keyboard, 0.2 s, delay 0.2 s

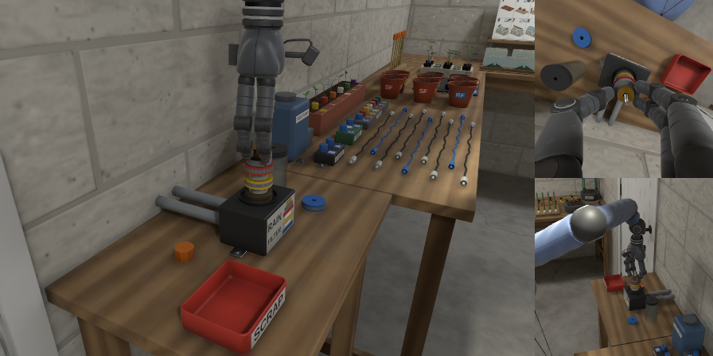R -9 224 615, -2 100 -3, -16 -3 -99, 32, tips 0 -28 177, 15 27 178, -15 27 178. Camera 398, 1 42 91, 100 -2 0

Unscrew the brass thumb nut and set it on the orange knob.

> d1 s1 e20 x1
